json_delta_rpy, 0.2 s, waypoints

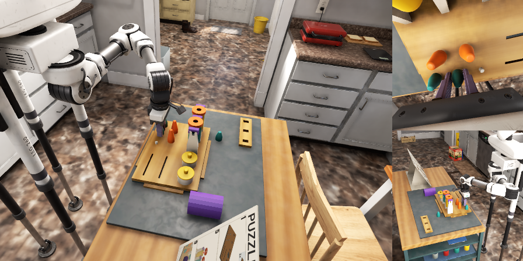R 532 56 51, -1 1 -100, 0 -100 -1, 27. Base. Camera 748 -619 672, -9 75 -66, 98 17 7

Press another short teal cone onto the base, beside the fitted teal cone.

{"arm": {"position": {"x": 0.0, "y": 0.0, "z": -6.0}, "grip": 0.00}}
